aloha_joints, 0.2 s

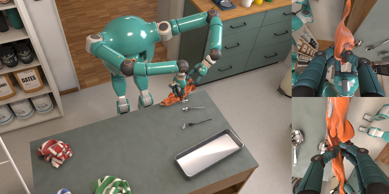R joints 123 6 -72 55 92 -94 -125, 477 182 890, -2 -1 -100, -94 -35 2, 0, tips 0 -9 147, 12 5 147, -12 4 147. L joints 99 109 -83 115 -34 54 15, 439 267 926, 9 -70 -71, 99 15 -2, 0, tips 0 7 145, 12 -1 147, -12 -1 147. Torso joints 388. Base. Camera 1437 -341 2101, -62 20 -76, 32 95 -1
[1.722, 1.895, -1.447, 1.999, -0.592, 0.942, 0.267, 0.00, 0.000, 0.007, 0.145, 0.012, -0.001, 0.147, -0.012, -0.001, 0.147, 2.142, 0.097, -1.250, 0.963, 1.598, -1.641, -2.178, 0.00, 0.000, -0.009, 0.147, 0.012, 0.005, 0.147, -0.012, 0.004, 0.147, 0.388, 0.000, 0.000, 0.000]

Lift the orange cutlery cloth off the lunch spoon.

[1.717, 1.923, -1.450, 1.988, -0.578, 0.971, 0.240, 0.00, 0.000, -0.023, 0.124, 0.012, 0.024, 0.130, -0.012, 0.025, 0.130, 2.157, 0.069, -1.235, 0.946, 1.609, -1.628, -2.179, 0.00, 0.000, 0.028, 0.121, 0.012, -0.023, 0.130, -0.012, -0.020, 0.132, 0.389, 0.000, 0.000, 0.000]
